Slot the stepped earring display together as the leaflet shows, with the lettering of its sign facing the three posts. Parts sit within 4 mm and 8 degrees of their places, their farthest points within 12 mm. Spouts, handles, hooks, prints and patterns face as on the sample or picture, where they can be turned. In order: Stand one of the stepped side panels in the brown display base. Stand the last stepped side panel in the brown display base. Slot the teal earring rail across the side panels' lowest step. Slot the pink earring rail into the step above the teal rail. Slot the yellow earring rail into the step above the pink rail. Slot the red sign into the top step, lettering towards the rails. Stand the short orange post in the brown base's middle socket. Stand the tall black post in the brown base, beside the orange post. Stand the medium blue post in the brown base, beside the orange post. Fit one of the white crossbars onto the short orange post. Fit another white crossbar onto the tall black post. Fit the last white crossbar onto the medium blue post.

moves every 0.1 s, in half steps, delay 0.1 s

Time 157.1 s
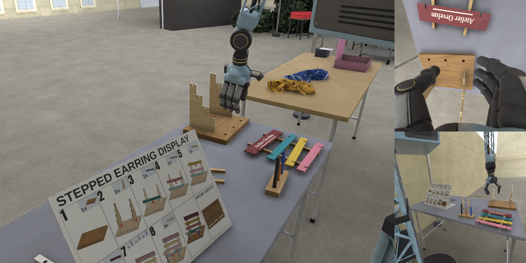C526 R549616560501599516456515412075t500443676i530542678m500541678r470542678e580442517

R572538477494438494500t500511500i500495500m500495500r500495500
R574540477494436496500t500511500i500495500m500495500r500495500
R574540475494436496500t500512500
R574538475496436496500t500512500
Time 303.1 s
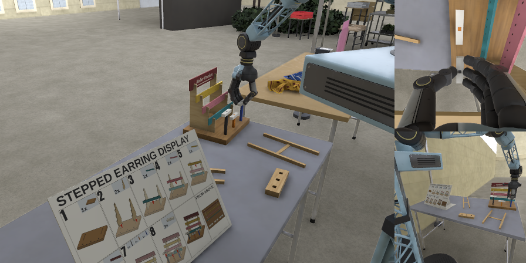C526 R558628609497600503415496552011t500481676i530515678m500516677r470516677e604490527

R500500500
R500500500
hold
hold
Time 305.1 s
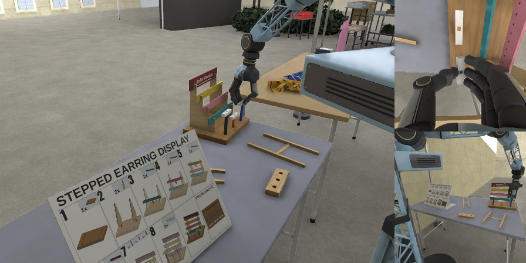C526 R559629610490599499415492552011t500484673i530518679m500518678r470519679e609492527

R498520492510500492500
R498520494504500496500
hold
hold
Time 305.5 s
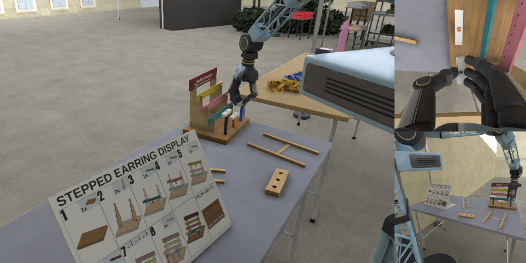C526 R558629609493600505415492552011t500484673i530518679m500518678r470519679e606488527

hold
hold
hold
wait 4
R502520496502500504500
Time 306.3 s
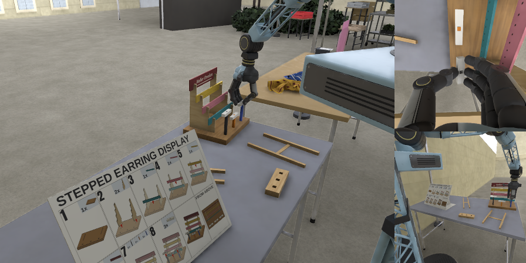C526 R558629609493600505415492552011t500484673i530517679m500518678r470519679e606489527

R502520496502500508500
R504520498494500512500
R504522500486498512500
hold
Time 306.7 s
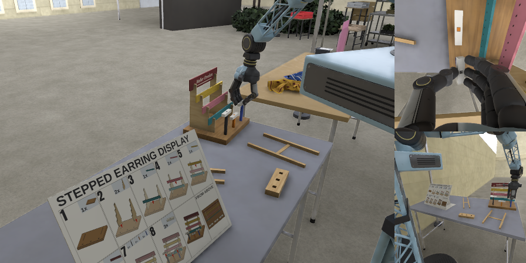C526 R558629609487599503415488552011t500485673i530518679m500519679r470520679e612491528

R500522496502500500500
R496524490514502490500
R496524488520502486500
R496524490516502488500
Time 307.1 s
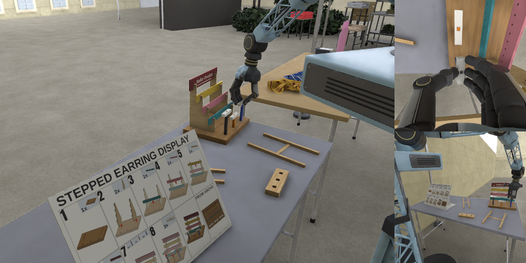C526 R558629609490599508415487552011t500485673i530518679m500519679r470520679e607485526

hold
R504524500492500504500
R506524502480498512500
R506524502480498512500
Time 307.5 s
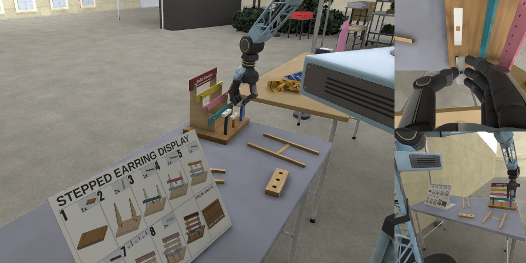C526 R558629609491599509415488552011t500485673i530518679m500519679r470520679e609487527

R504524500486498508500
R500526494498500500500
R498524492510500494500
hold
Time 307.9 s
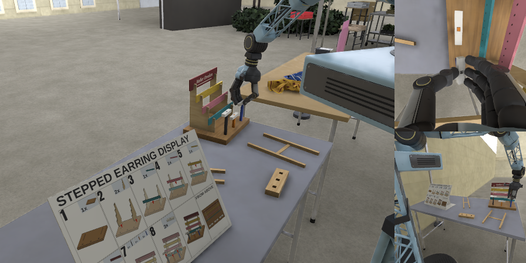C526 R558629609488599504416487552011t500486673i530518679m500519679r470520679e610488527

R500524494502500498500
hold
hold
hold
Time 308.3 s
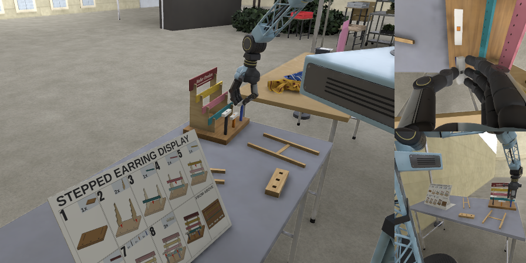C526 R558629609489599507415487552011t500486673i530519679m500519679r470520679e609487527

R500524496
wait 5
R500520496
R500514498
R500510498
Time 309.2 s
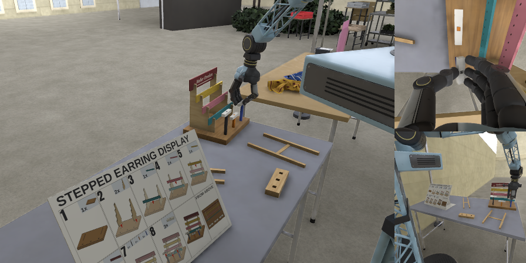C526 R558629609489599507415487552011t500486673i530518679m500519679r470520679e609487527

R500504498e506504502
R500500498
R502496500
hold
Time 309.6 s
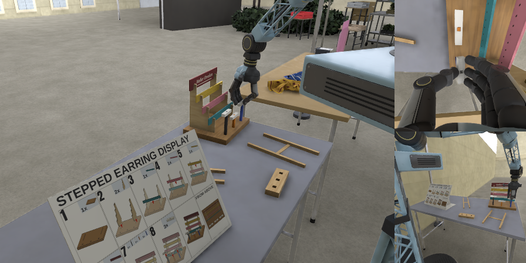C526 R558628609489599507415488552011t500485674i530518679m500519679r470520679e610487527

Ri500485494m500486495
hold
hold
R496492504500500498500
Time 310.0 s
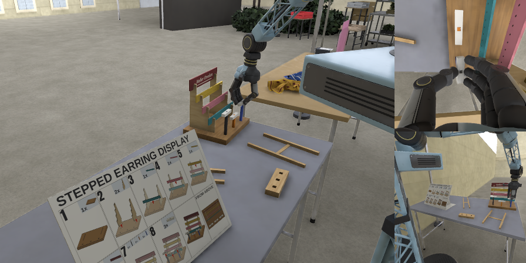C526 R558628609489599507415487552011t500484674i530517679m500518679r470519679e610486527

R492484510498500496500
R488484516496500494500
R488490518494500492500
R488490520496500490500t500521490i500486495m500487496r500487495
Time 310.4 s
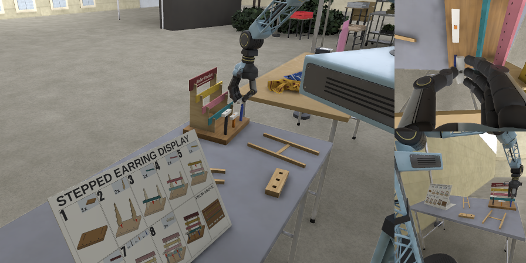C526 R556625612493600504415492552011t500484674i530517679m500518679r470519679e606489527

R490490520496500492500
R492494512
R498500504500500498500
hold
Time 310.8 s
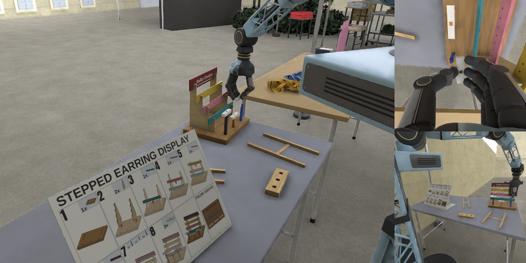C526 R555624614497600502415497552011t500484674i530517679m500518679r470519679e601493527

R500500498
hold
hold
hold
hold
